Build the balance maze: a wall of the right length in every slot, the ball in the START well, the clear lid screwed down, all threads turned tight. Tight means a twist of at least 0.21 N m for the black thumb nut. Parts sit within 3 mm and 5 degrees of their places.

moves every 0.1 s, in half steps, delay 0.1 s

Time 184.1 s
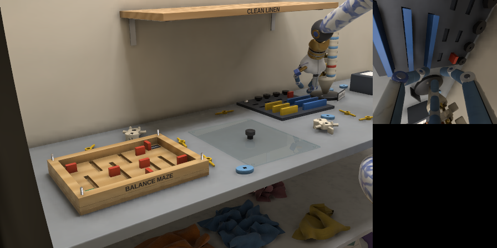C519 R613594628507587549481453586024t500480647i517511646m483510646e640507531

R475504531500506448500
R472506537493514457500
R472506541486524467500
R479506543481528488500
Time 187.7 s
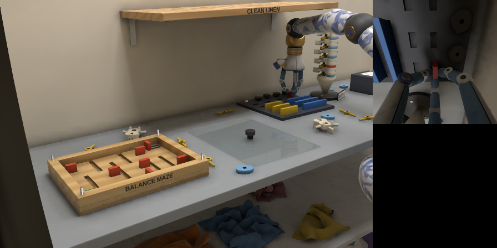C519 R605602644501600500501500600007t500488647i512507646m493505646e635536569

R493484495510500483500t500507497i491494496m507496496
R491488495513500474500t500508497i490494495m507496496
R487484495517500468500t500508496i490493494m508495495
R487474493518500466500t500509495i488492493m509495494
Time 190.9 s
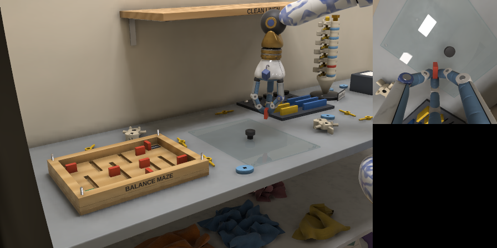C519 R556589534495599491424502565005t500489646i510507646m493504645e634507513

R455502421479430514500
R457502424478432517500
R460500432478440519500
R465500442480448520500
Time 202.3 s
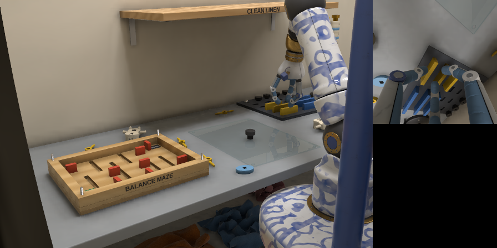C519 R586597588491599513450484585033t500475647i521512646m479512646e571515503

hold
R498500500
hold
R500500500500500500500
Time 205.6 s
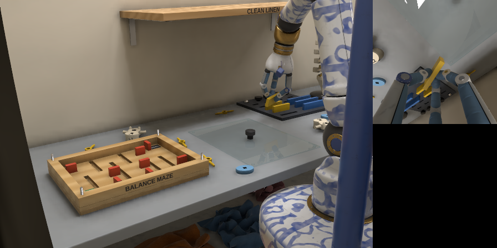C519 R564587561488598516421481559005t500485647i507506644m495506645e578501472

R405500408491458489500
R405500408489458491500i491488492m510484490
R403500410489458493500
R403500408492456497500
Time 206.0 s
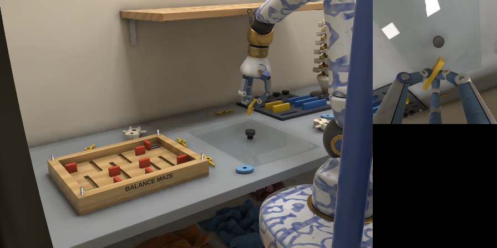C519 R543587541492599507406490532005t500485647i507505644m495505645e580499466

R405500408492456499500
R405502408492458499500
R403502410492458501500t500519489i492487492m509483490
R405502408492456505500
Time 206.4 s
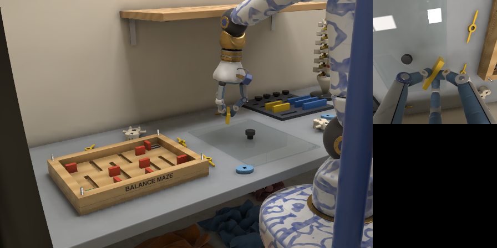C519 R522587521492600500400492500005t500485647i507505644m494505645e578499463

R405506408493456507500t500520489i493487493
R408508412491458509500
R412510417491462509500m508483491
R421516424493466509500
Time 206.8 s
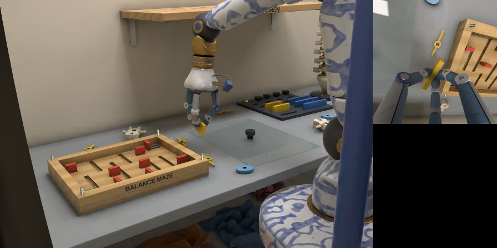C519 R501588501489599492406487469005t500485647i507505644m494505645e572500463

R430518435493470511500
R444518448493476511500i494487494
R457516459495482509500e472506497
R471510473497488506500
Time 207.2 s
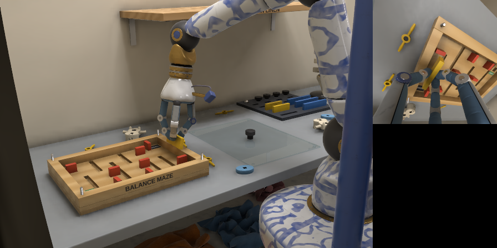C519 R487592488485598486415480451005t500485647i507505644m494505645e565502464

R487504489
hold
Ri495486493
hold
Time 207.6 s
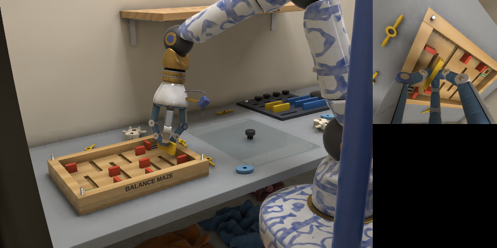C519 R485593486484597484418478448005t500485647i507505644m494505645e564502463

R500506500498500500500
R498518500494498499500t499521488i496486493m507484491
R498524500
R500524498
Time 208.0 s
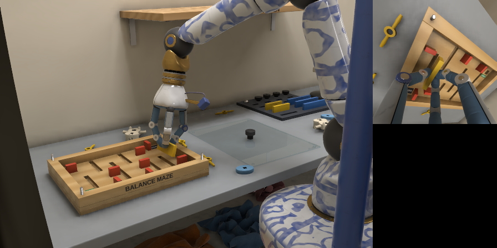C519 R484596486484597481418477448005t500484647i507504644m495505645e561503465

R502520498
R500516500
R500510504
R505504506
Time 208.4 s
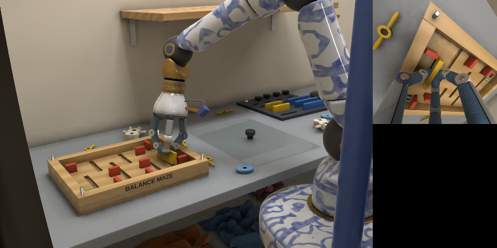C519 R484600485484597481418477448005t500484647i507504644m495505645e560503465

R505502506
R501502506
R496504502505500493500
R496506496514500482500
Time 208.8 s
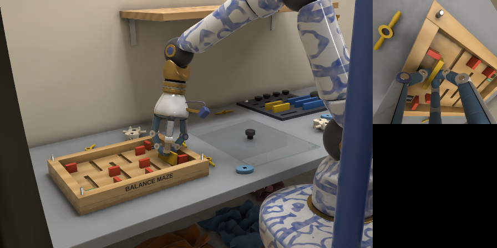C519 R485600486485597481418477448005t500484647i507505644m495505645e559504465

R493508493521500475500
R491510489527500473500
R493508491522500477500
R496504496511500489500t499522487i496486494m507484492
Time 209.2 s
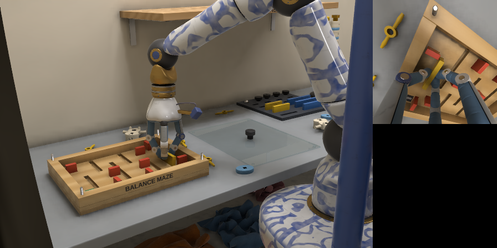C519 R483602485502600497416501446005t500484647i507505644m495505645e552507462

hold
R500502500
hold
Rt500512495i497495498m505494497
Rt500500501i499500500m501500500
R500500500t500499500i501500500m499500500
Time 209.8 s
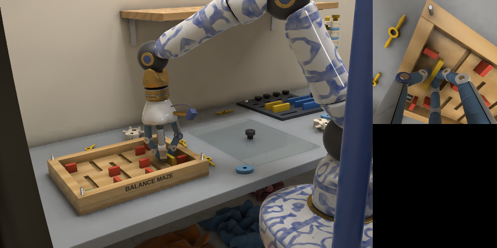C519 R483602485505600500416505446005t500484647i508505644m495505645e551507462

Rt500498500i502500500m498500500
Rt500498499i502501500m498500500
Rt500498499i503501500m497501500
Rt500497499i504502500m496502500
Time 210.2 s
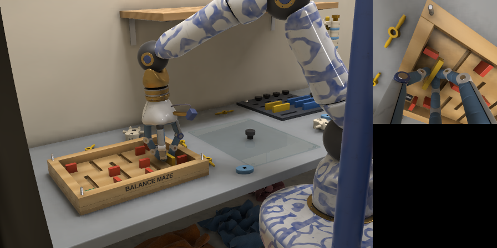C519 R483602485505600500416505446011t500481647i510506644m493506645e551507462

R500498500i502501500
R500486500t500499500i503501501m494503501
R500468500t500502500i503502501m494502501
R507458507500502500500t500497500i508504502m490504501
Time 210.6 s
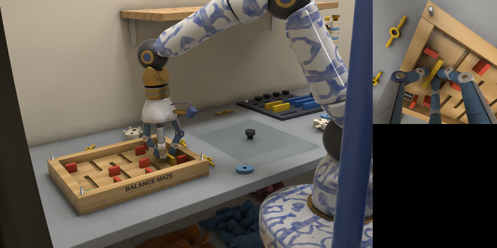C519 R483599485505600500416504446018t500479646i513508645m487509646e552506462

R518454518500508500500i508504502
R537460538502516502500
R555472560502524504500
R571484575503530506500i502501500
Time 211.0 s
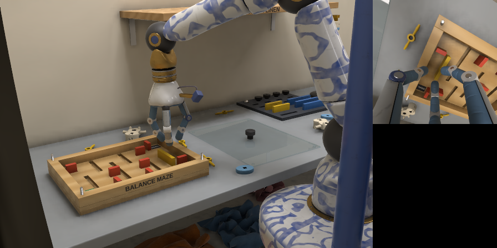C519 R493590495503600501409503459031t500476646i520511647m480512646e560503462

R580492586505534506500
R585496589506538503500
R585498589507538505500
R585500589505536506500
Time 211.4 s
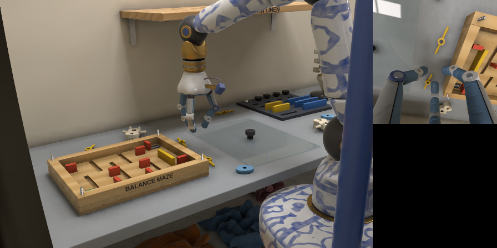C519 R509589512499600504402500483032t500476646i521512646m479512646e571500464

R585502591505538506500
R583502591507538505500
R585502589507536507500
R585502589509536509500
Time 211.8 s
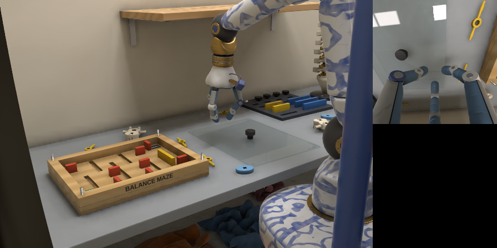C519 R528590532495600508401494511032t500476646i521512646m479512646e576500466

R583502591509538509500
R583502591509538511500
R583504591510538513500
R585504591508538513500e483508530
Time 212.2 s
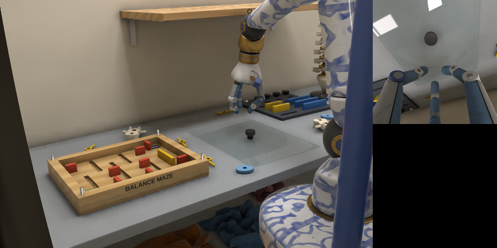C519 R546591552489598516409484538032t500476646i521512646m479512646e577500470

R583504593508536513500
R579506594508536513500
R579508596508538515500
R575510594506536515500
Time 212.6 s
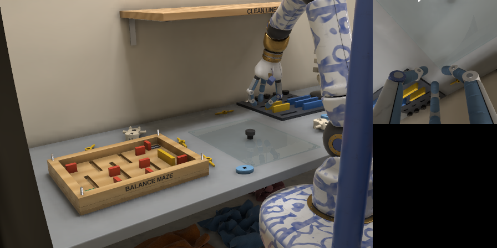C519 R566592575484596525428472563032t500476646i521512646m479512646e572504481

R568514589502534514500
R557516580497530508500
R546516571494526505500
R535516560492522503500
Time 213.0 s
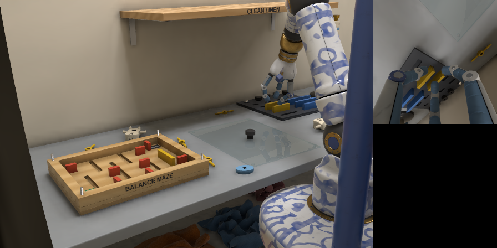C519 R578595590484596525443470577032t500476646i521512646m479512646e571512498

R527514547492518501500
R517510530494512499500
R506504513
hold
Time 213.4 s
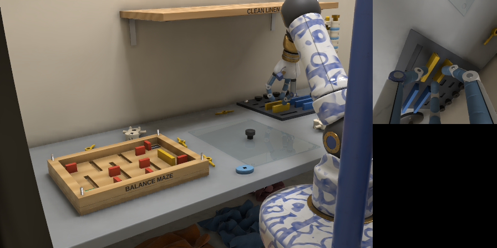C519 R582597597486597521451475583032t500476646i521512646m479512646e571518507

hold
R500500500500500500500
hold
R500504500493500495500
R500516500483500488500
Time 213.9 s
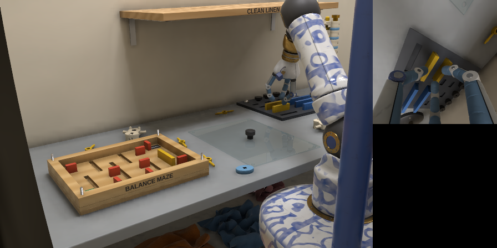C519 R582597597486597521451475583032t500476646i521512646m479512646e570519508

R500526502474500483500t500504500i496498500m504498500
R500528502470502481500
R500520502478502486500t500504500
R500510502489500493500t500504500i496498500m504498500
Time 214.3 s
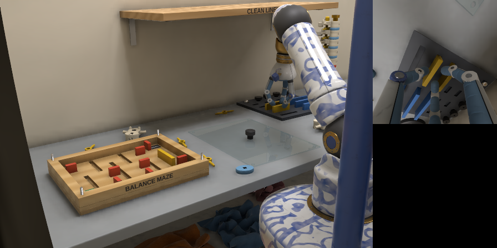C519 R582602597499600502450498587026t500479646i518511646m482510646e567529517

R500502500t500504500i496498500m504498500
Rt500504500i496498500m504498500
Rt500504500i496498500m504498500
Rt500504500i496498500m504497500
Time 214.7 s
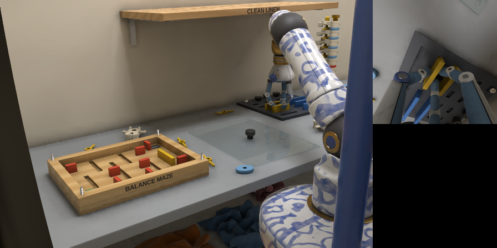C519 R582603597500600499450501586016t500484647i514508647m487508646e567530518

Rt500499500i496497500m504497500
Rt500499500i500499500m504497500
Rm505496500
Rm505496500
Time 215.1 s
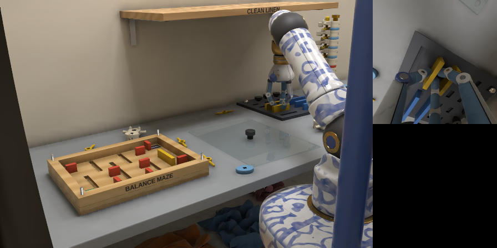C519 R582603597500600499450501586013t500482647i512507647m490507647e567530518

Rm505496500
R500496498504500502500t500508497i492495496m508495495
R502490498509500505500t500514493i484491491m514491489
R504484496513500509500t500520489i478488485m519487483e501472474
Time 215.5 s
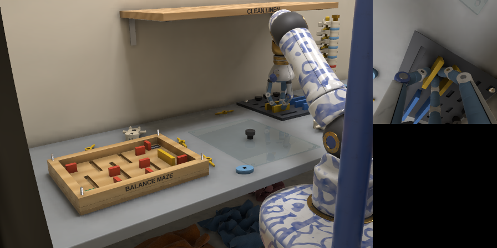C519 R582603597499600501450498586008t500483647i510506646m494505647e567528516

R505480493522500514500t500518490i484490489m516487486e505458459
R505472489526500517500i483489488
R507462487528500519500m515486488
R498456478528504519500t500518491
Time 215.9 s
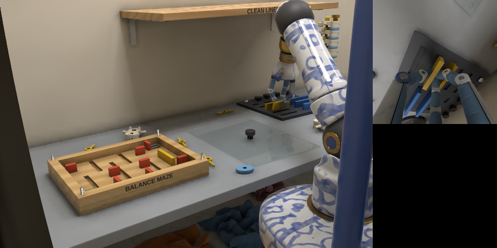C519 R583597596488598518451479584004t500485646i507505644m496505645e570518506

R479454460524512519500
R453460439512520517500
R427474422495526513500
R412484411487530508500
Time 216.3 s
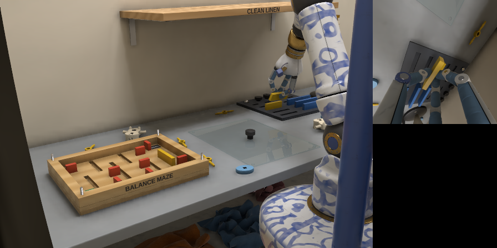C519 R576589586479592533465461585004t500485646i507505644m496505645e573506486

R407492410482534504500t500517491m514485488
R405496410480534504500
R403498410480534504500
R403498410480536504500m518488486
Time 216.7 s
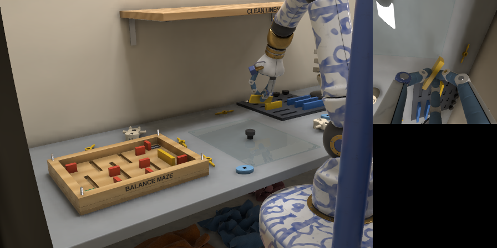C519 R555587566482594528489470595004t500484646i506505644m495505645e575501471

R402498412483536506500
R400498415485536506500
R400498415484536504500
R400498417484534504500
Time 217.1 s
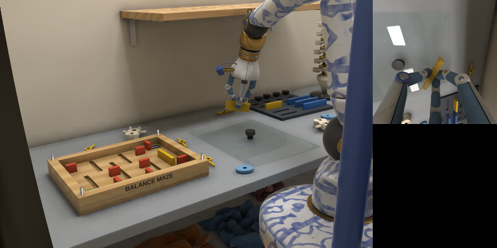C519 R531587544486597520520483596004t500485646i507505644m496505645e578500465

R400498417485536506500
R398498417487536506500
R396498417487536506500e458504487
R396498419487536508500e452506483
